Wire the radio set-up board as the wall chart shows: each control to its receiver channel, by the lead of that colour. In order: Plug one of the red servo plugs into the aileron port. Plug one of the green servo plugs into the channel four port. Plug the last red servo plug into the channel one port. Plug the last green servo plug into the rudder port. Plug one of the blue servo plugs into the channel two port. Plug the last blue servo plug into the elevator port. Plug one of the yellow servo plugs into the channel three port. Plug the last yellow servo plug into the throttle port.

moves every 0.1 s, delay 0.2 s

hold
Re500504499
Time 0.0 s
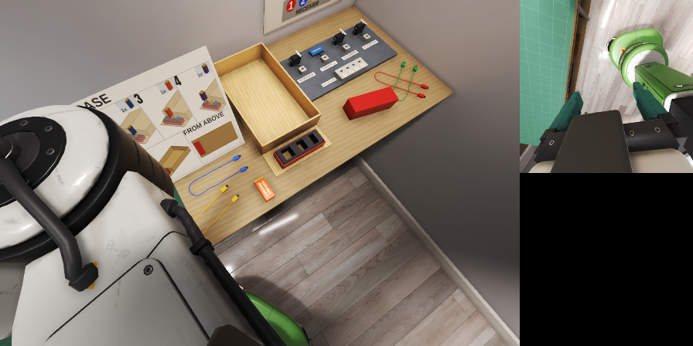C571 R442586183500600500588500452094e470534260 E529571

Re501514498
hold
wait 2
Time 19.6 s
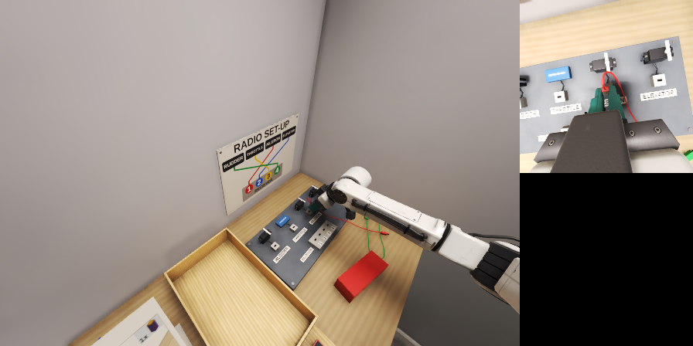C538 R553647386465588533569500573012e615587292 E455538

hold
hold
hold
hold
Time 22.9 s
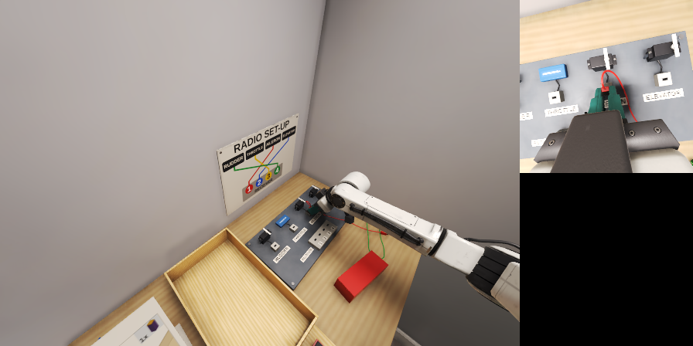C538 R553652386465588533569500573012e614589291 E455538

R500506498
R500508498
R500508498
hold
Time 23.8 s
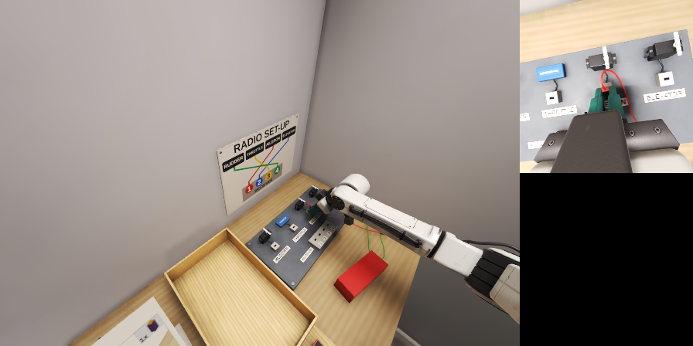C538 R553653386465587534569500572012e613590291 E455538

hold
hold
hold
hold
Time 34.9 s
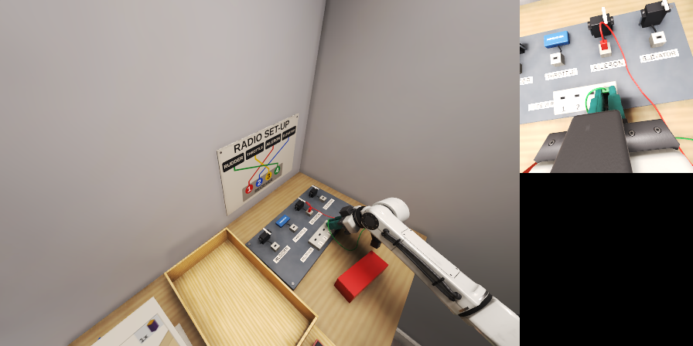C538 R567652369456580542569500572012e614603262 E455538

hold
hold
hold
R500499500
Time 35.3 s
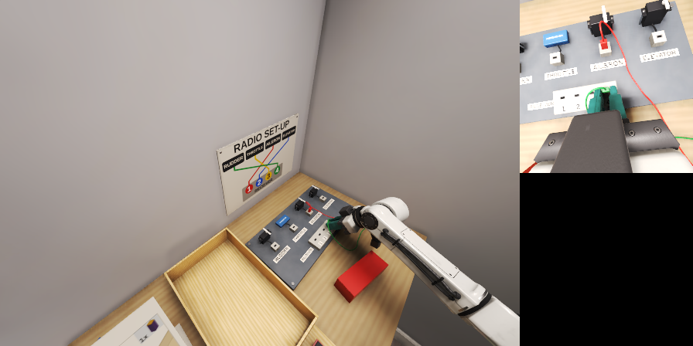C538 R568653369457580542569499572019e614603262 E455538

R502492498
R504484497
R505476496
R505471495
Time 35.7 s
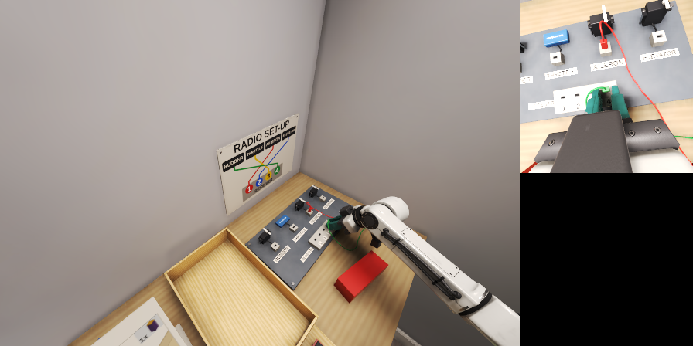C538 R568651368457580541569499572021e615602261 E455538

R506463495498499499500e517483503
R507457495496498496504e522475512
R511454496489496489500e528459532
R515456495482493481515e529444550
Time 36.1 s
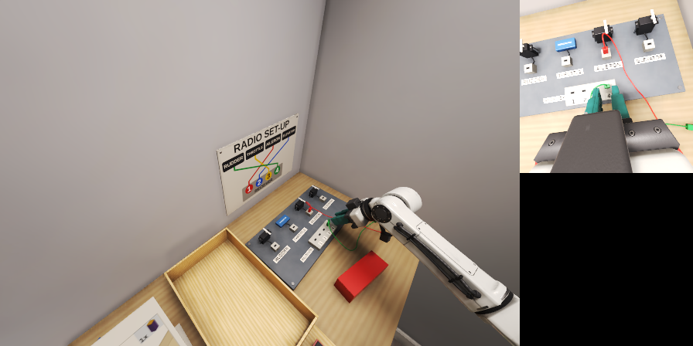C538 R571637367458582540568500573021e622596263 E455538

R519468497479491476500e521439559
R522483498479491474523e508444558
R526497500479491472500
R528506500480491471514
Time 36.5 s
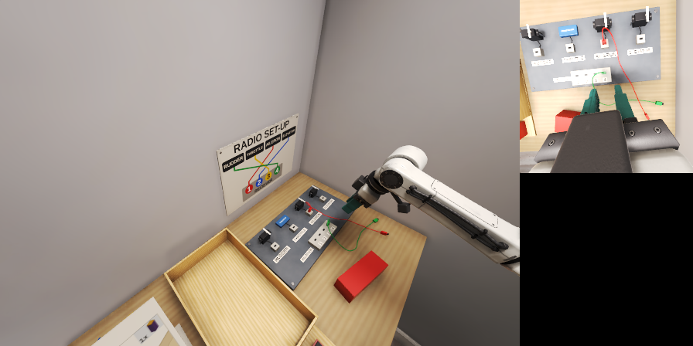C538 R577622365481597515561500580039e630572285 E455538

R529514501481491471500e481464548
R530519502482491470500e476464547
R531523504483491470500e469468546
R531525504484491469500e461486542
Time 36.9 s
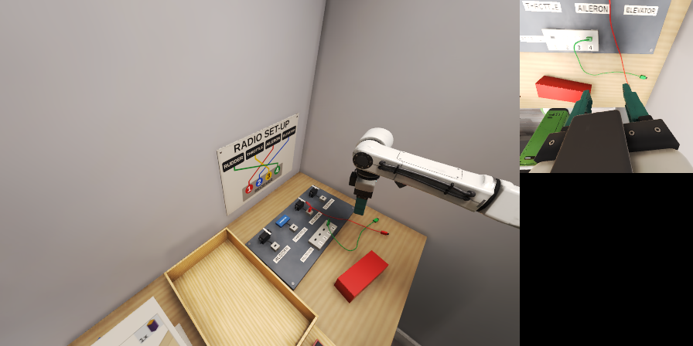C538 R589625365523596487549500587058e623557305 E455538

R532526505486491468500e456505535
R529526505487491469503e454519527
R523522505489492473500e457524519
R517518504492493479500e464523513
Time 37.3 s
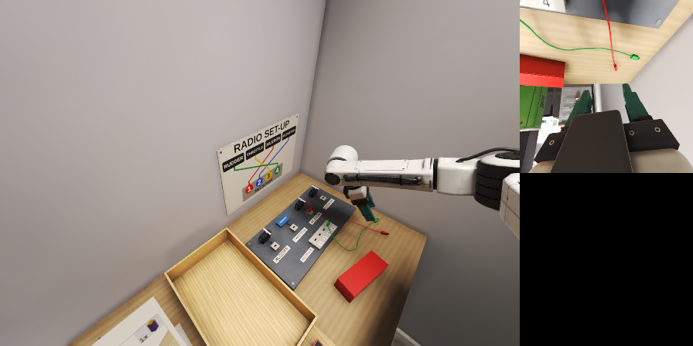C538 R603636367565571474538500593058e605556320 E455538

R511515502496495487500e476517507
R506512500498498493500
R503508500
R501506500500499500500
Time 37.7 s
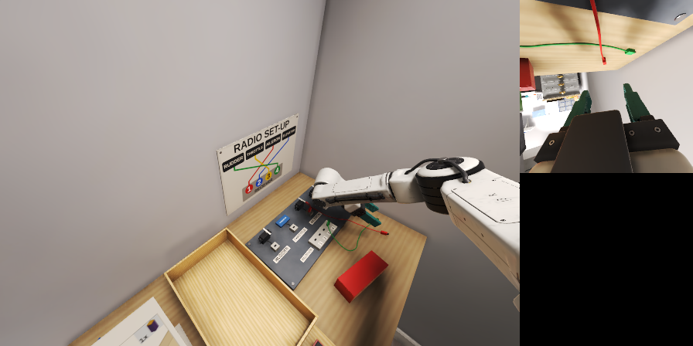C538 R609642369582550473531500595061e594562324 E455538

hold
hold
hold
hold
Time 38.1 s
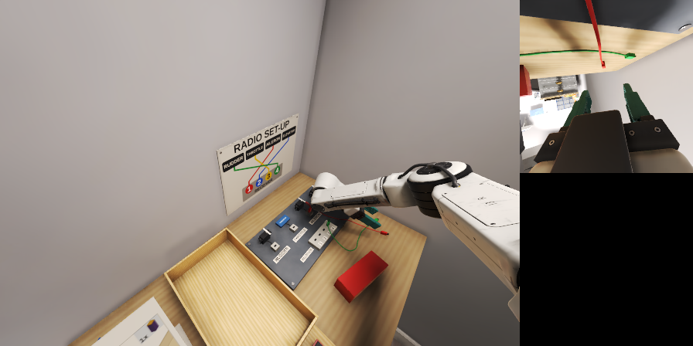C538 R610645369584548474530500596061e593565324 E455538

hold
R508503497500501500487
R516507494500501500460
R523516492500503500460
R524523491501503501462
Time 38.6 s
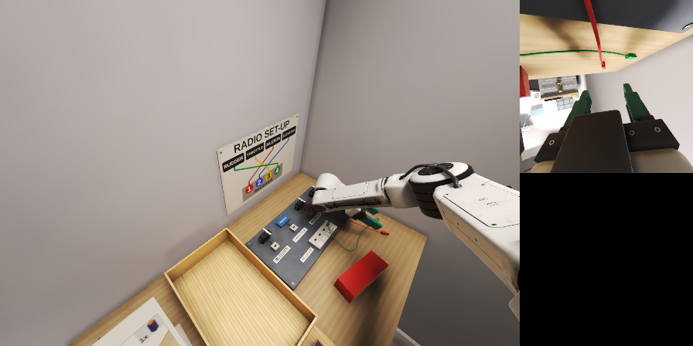C538 R613646368583548473531500595057e594565323 E455538

R518525493501502501500
R510522497500501500500
R502518499
R500512500
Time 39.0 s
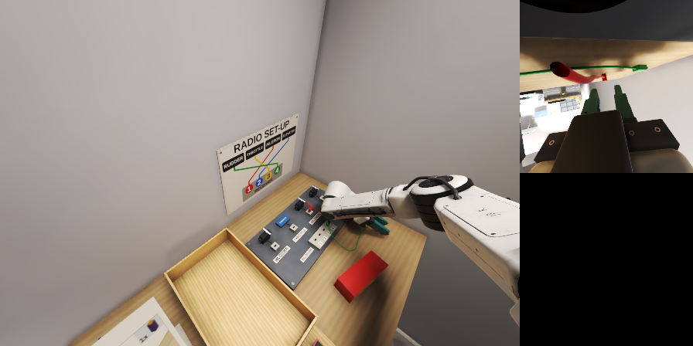C538 R621656366582549470534500594021e593572320 E455538

R500506500
hold
hold
R500501500500500500481
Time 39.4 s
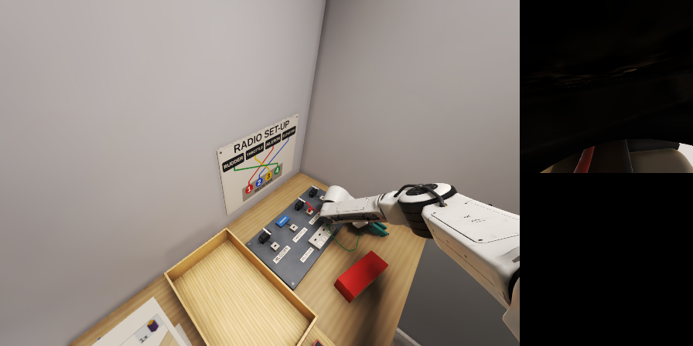C538 R621659365582548470534500594019e590575320 E455538

hold
hold
hold
hold
hold
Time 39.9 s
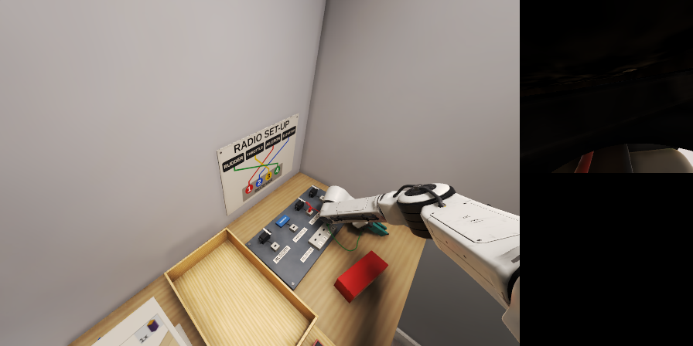C538 R621659366583548470534500594008e590576320 E455538

hold
hold
R500490500
R498478500502500501500
R491465505508502499500e522471504
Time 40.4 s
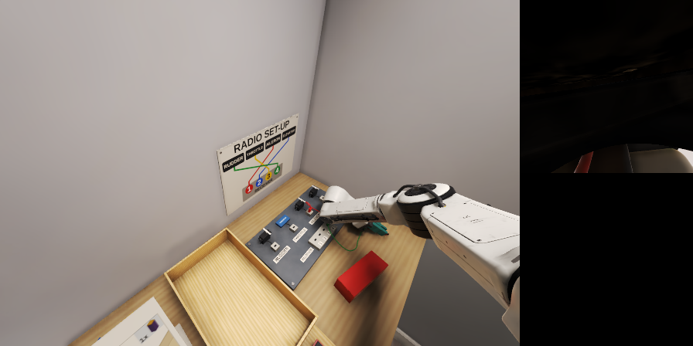C538 R620658365582548470534500594007e591574320 E455538

R481461511514504498500e516470506
R466463520522506498500e505476508
R456468525528508498500
R451473527532510500500
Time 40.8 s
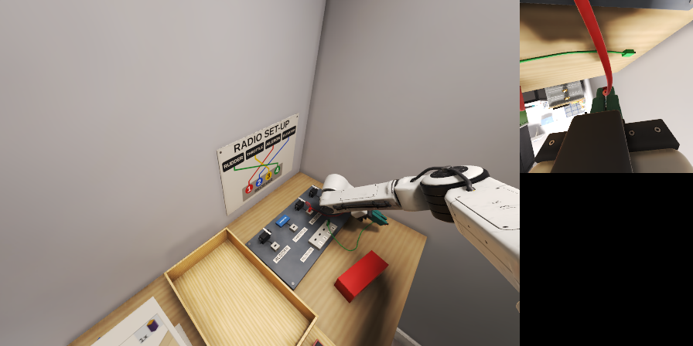C538 R612643370582553477538481590007e598563322 E455538

R452477525533511501500
R454481521533512503500e491489508
R455485516533513505500e492485509
R457487509532514507500e495483508
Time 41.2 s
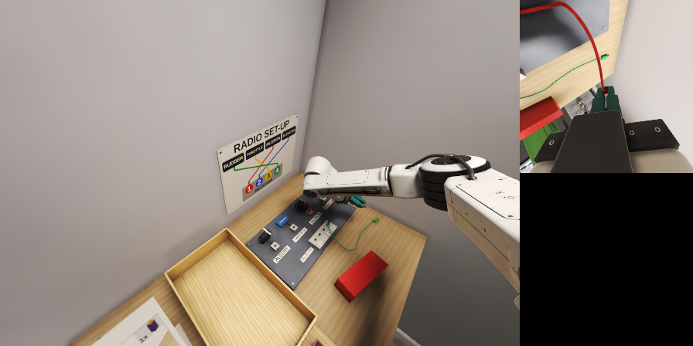C538 R592633380578562492552444565007e594559325 E455538

R457491502530514509500e499488504
R458495496528515510500e500489503
R460497491527516511500e502496500
R461499487526516513500e505499498
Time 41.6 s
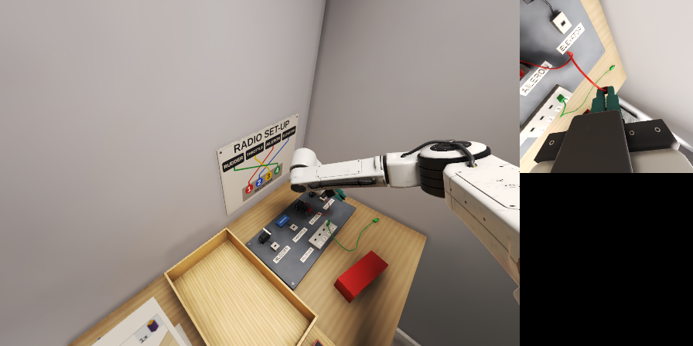C538 R575629382571570505567431528007e593554327 E455538

R463501483524517514500e506500497
R464504479523518514500e507509494
R465505475522518515500e508517491
R470506471521518517500e510513491
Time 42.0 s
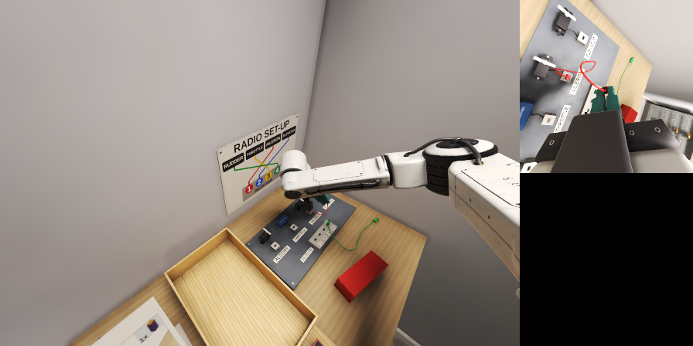C538 R557629375557580518582446481007e595554326 E455538

R478507468521519518500e517514486
R490513465520521519500e526525475
R500519464518521520500e531534465
R505525473513516516500e526530467
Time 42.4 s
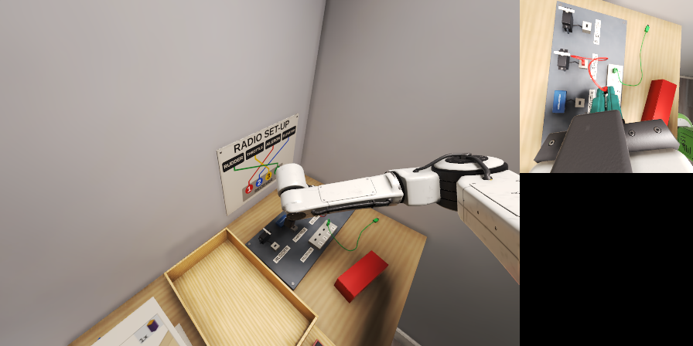C538 R548633361542586530581479446007e603563319 E455538

R506529483507509510500
R505525493503504504500
R502517498e501516489
R500510500
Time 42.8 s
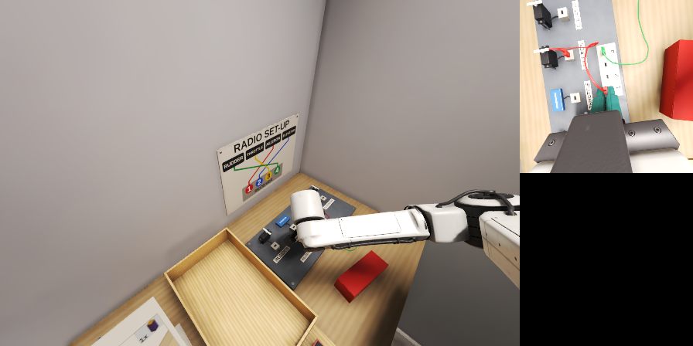C538 R550642353533588534573499432007e610571310 E455538

R500505500500500500500
hold
hold
R500500499
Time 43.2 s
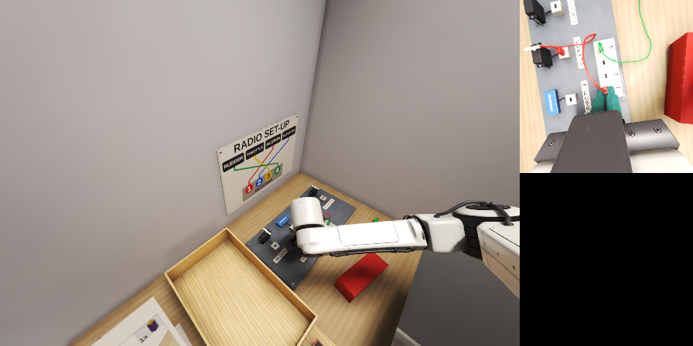C538 R550646353533588535573500431007e610576307 E455538

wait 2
R501500500
hold
R500500500
hold
R500504500
R501507500
R501508500
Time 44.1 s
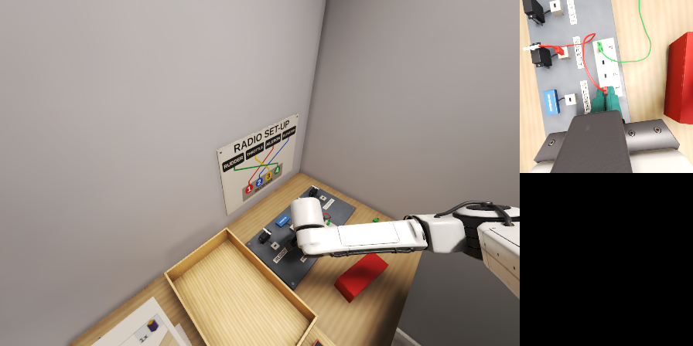C538 R550646353533588535573500431007e610576307 E455538

R501506500
R500505500
R500503500
R500502500
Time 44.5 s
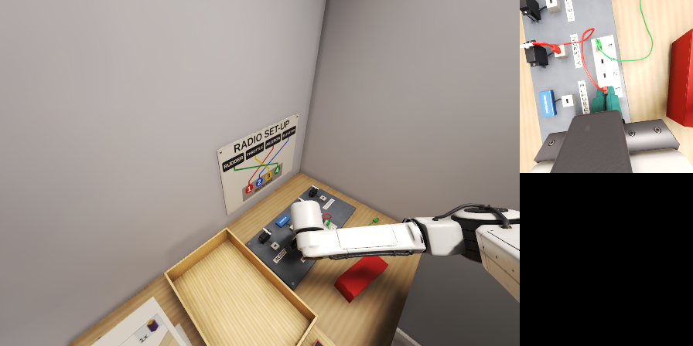C538 R550649353533588535573500431007e609577306 E455538

R500502499
R500502497
hold
R501502500
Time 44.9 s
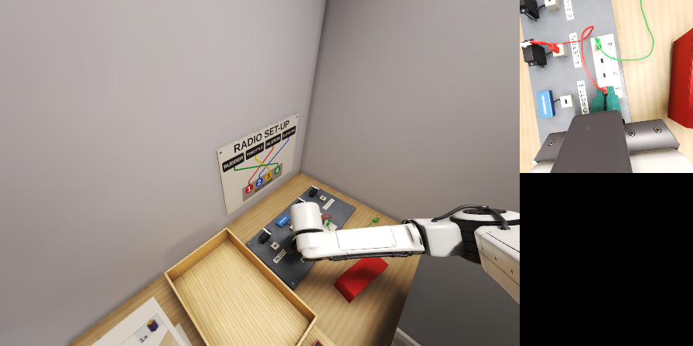C538 R550650353533588535573500431007e609578306 E455538

R501502504
R501503502
R500504498
R500505498
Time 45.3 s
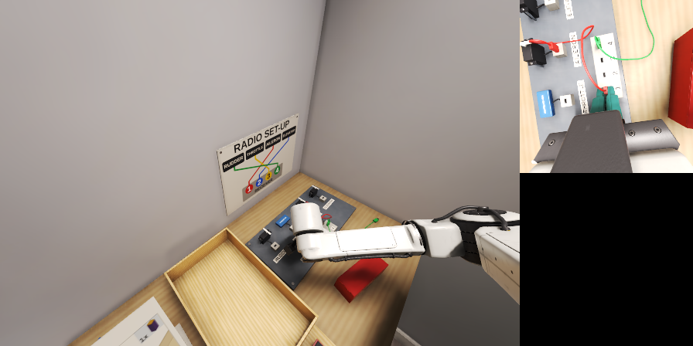C538 R550651353533588535573500431007e609578306 E455538

R500507499
R501508499
R501509499
hold
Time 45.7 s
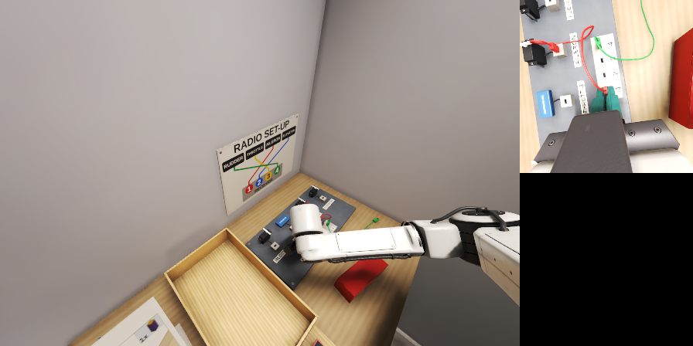C538 R550651353533587536573500431007e609579306 E455538

hold
R500502499
R500501500499500500510
R500500500
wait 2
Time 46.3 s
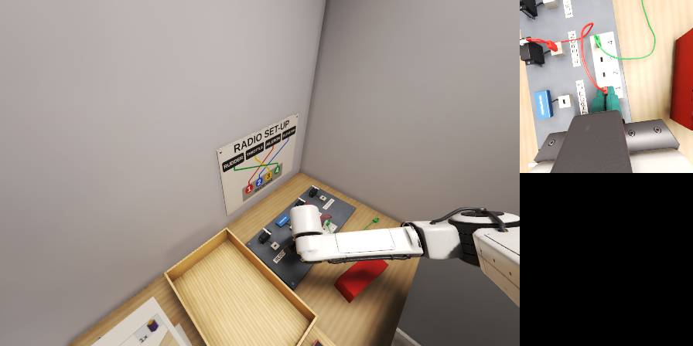C538 R550652353533588535573500432007e609579306 E455538

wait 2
R499499499
R498492498e501495503
R497483497e502492504
R497475497e504490504
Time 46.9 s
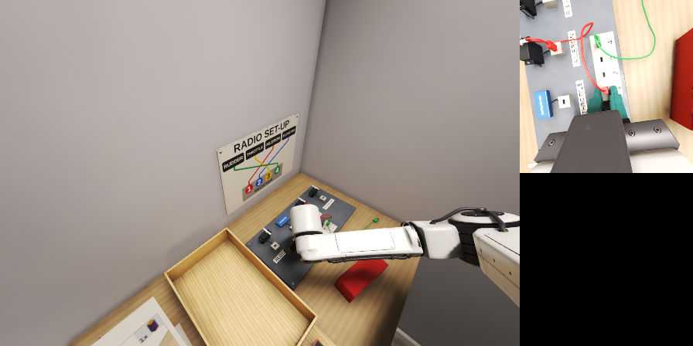C538 R550652353533588535573500432017e609579306 E455538

R497469496e504489504
R498460497498497498500e505484507
R501454498494493496500e505472513
R507456500488484491500e505448524
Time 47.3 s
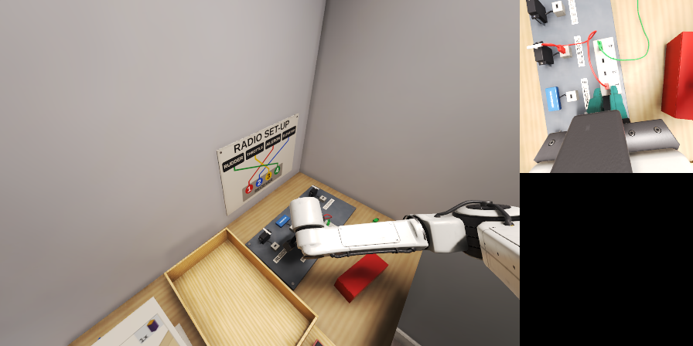C538 R549641351533588535573500432017e610573308 E455538

R513461502483477487509e503439525
R517470504481473484500e500446519
R520479505480472484517e500456512
R523488507480472484500e498464509
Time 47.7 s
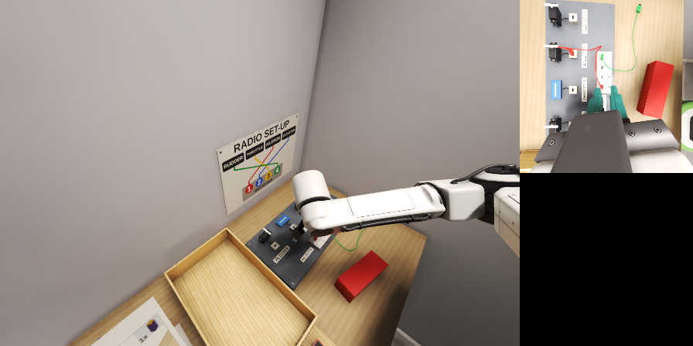C538 R551624351536588529585482450017e612557315 E455538

R525493508480473484526e497470507
R527498509480473484500e496474506
R528503509480472485516e496476505
R530506510480472485500e495480505
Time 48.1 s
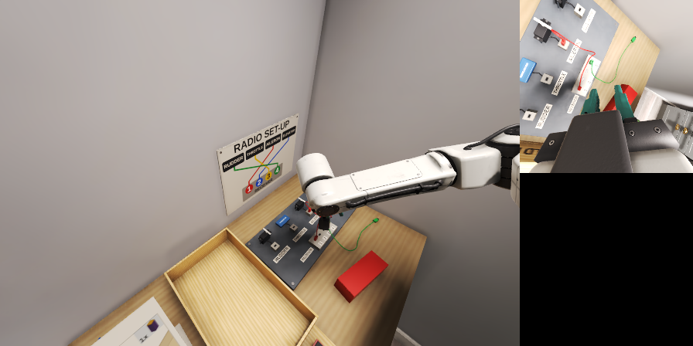C538 R562619354549585521586450503039e611538320 E455538

R531508511481473484506e494484506
R532511512481473484500e493489505
R532514513480472484503e492489506
R533515513480472485500
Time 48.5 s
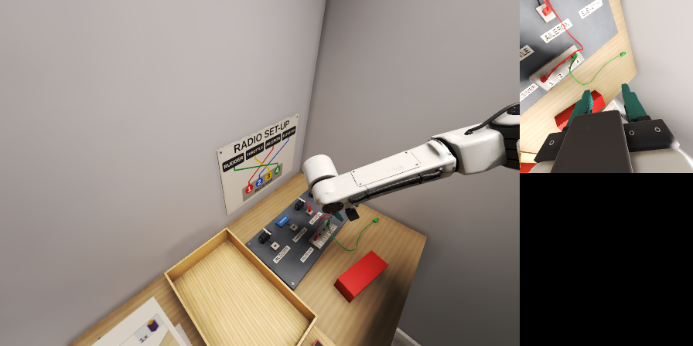C538 R573621358558579519566440544057e609532321 E455538

R532516514481472485500
R533517514481472485500e517532488
R533518514481472484500e525542481
R534519512481473484500e520536482
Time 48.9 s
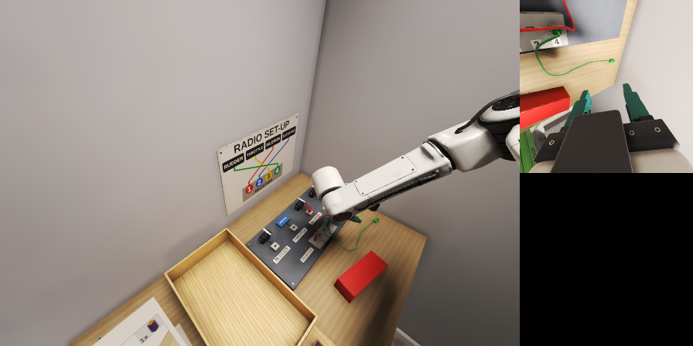C538 R587628364567570523527447581060e606529323 E455538

R531518514481472484500e514526485
R529520513481473485500e514524484
R527518512483475486500e513522484
R520515510486479489500e511517486
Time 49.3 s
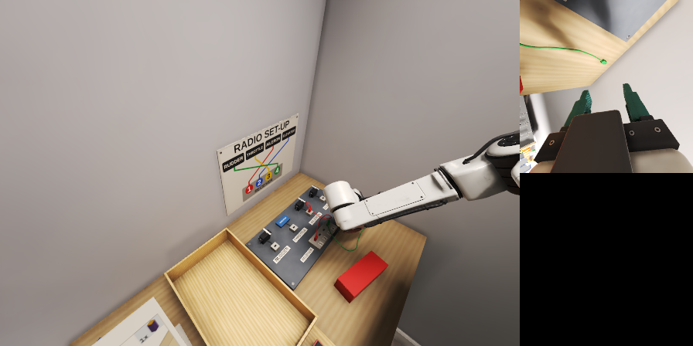C538 R603637371571561534475477594060e616546315 E455538

R515512507490484492500e508513489
R509509504495491496500e506511491
R505509502e503513493
R502506501500500500500e503512493
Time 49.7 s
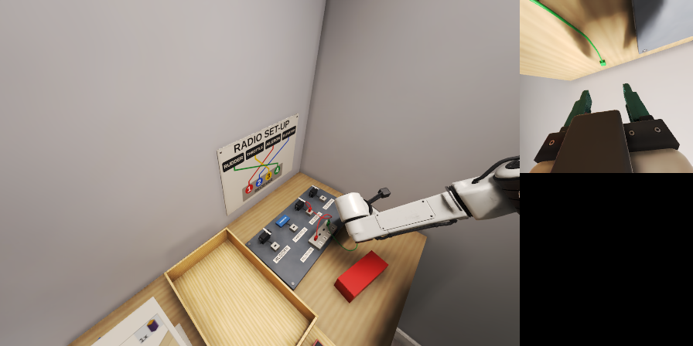C538 R611643375570557543448499585060e619552310 E455538

R501503500e503511493
Re503510493
hold
Re503509493
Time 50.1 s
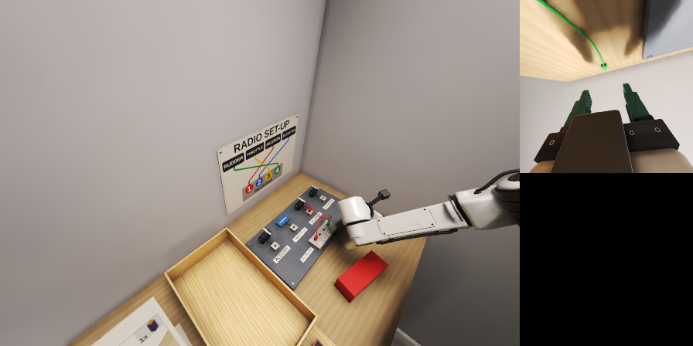C538 R612645376570558543447500585060e620557307 E455538

hold
hold
R500500500
R500500500
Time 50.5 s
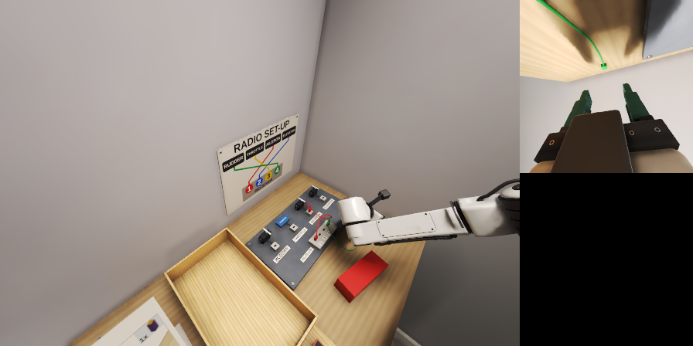C538 R612645376570557543447500585060e621559306 E455538

hold
R501500501500500500490e501503497
R507502504e502508494
R514507508500500500464e503516489
R520515512e501525485
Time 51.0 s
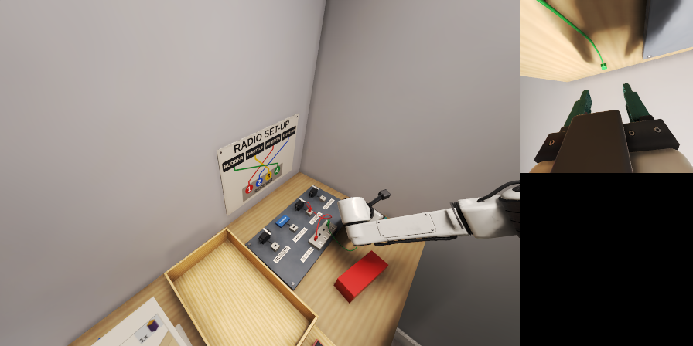C538 R612645376570558543447500585060e621560305 E455538

R521523513500500501500e497531484
R516525509e493532486
R508522504500499500500e492527488
R503517501e493520491
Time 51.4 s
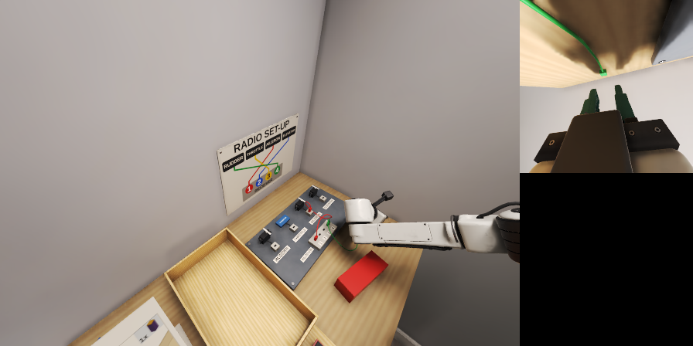C538 R620652381569558542448500585027e621569300 E455538

R501511500e495515494
R500506500e497512495
R500503500e498509495
Re498505497
